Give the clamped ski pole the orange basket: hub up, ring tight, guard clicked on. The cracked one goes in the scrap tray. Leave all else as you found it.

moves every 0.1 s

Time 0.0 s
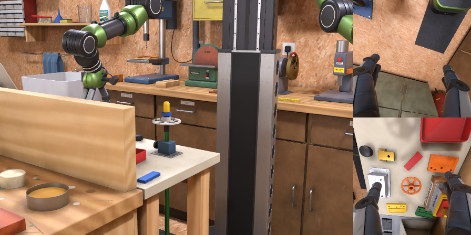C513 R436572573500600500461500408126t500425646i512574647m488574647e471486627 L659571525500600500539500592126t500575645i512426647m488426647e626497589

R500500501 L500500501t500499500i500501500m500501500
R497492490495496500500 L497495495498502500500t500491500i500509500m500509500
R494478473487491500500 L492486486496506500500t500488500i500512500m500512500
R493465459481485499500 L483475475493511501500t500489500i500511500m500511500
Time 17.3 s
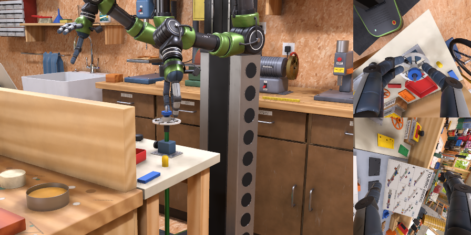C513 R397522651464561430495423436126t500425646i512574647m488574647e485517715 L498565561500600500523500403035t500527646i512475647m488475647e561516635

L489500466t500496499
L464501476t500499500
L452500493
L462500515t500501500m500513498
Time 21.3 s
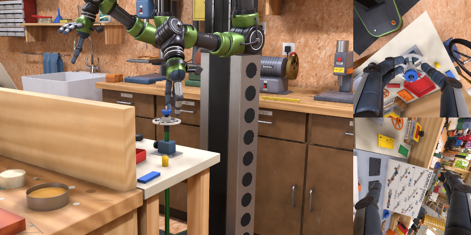C513 R398522652464561430495423436126t500425646i512574647m488574647e485517715 L498564559499600500523500403034t500526646i512476647m488475646e561516635

L471501470t500498500
L456501488m500501500
L458500505t500501500m500511499
L484499512503499501500m500509499
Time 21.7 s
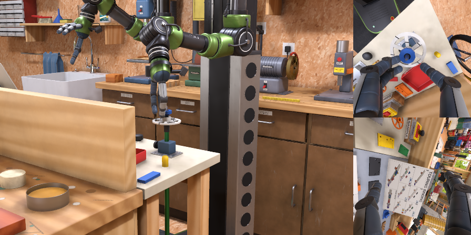C513 R397522651464561430494423436126t500425646i512574647m488574647e484517714 L486565555500600501523501403036t500526646i512472647m488474647e551517627

L514498514507499502500i500508499m500503500
L524498511507500502500i500502500
Lm500499500
L506499505
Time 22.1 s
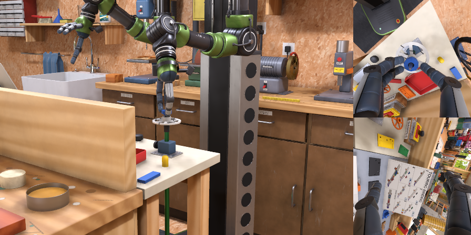C513 R397522651464561430495423436126t500425646i512574647m488574647e485517715 L491564558498600507523508403033t500526646i512475647m488476647e554517630

L500500502
hold
hold
hold
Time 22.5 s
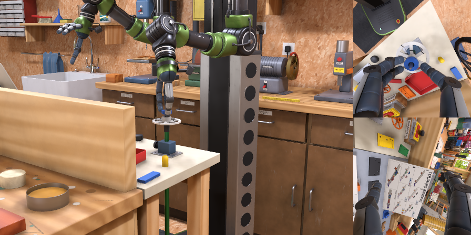C513 R397522651464561430494423436126t500425646i512574647m488574647e485517714 L491564558498600508523508403034t500526646i512475647m488475647e554517630

hold
L502500502
L502500502
hold
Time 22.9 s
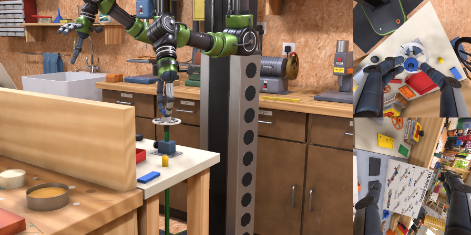C513 R397522651464561430494423436126t500425646i512574647m488574647e485517715 L492564558498600508523508403034t500526646i512475647m488475647e554517630

hold
hold
hold
hold
Lt500495500i500506500m500505500
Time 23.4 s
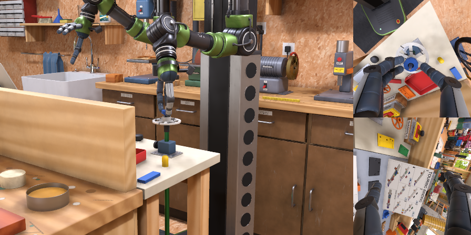C513 R397522651464561430494423436126t500425646i512574647m488574647e485517715 L492564558498600508523508403034t500526646i512475647m488475647e554517630

hold
Lt500495500m500505500
Lt500495500m500505500
Lt500495500i500501499m500505500
